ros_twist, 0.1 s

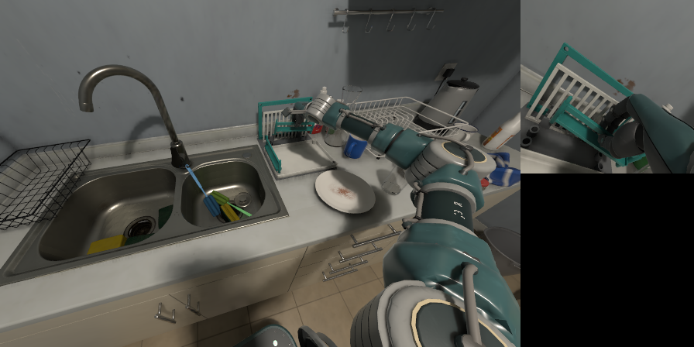R 688 -472 981, 39 -13 -91, 86 -30 41, 2, tips 15 38 124, 23 55 125, 6 55 125, -10 42 56, -22 42 51. Base. Head -25 44. Camera 127 -40 1348, 65 -30 -70, -42 -91 0

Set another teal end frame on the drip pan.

twist: {linear: {x: -0.049, y: -0.047, z: 0.008}, angular: {x: 0.05, y: 0.16, z: -0.69}}
gripper: {position: 0.000}
thumb: {thumb_x: 0.000, thumb_y: 0.000, thumb_z: 0.000}
index: {index_x: 0.000, index_y: 0.000, index_z: 0.000}
middle: {middle_x: 0.000, middle_y: 0.000, middle_z: 0.000}
ring: {ring_x: 0.000, ring_y: 0.000, ring_z: 0.000}
little: {little_x: 0.000, little_y: 0.000, little_z: 0.000}
cmd_vel: {linear: {x: 0.000, y: 0.000}, angular: {z: 0.00}}
head: {pan: 0.00, tilt: 0.00}
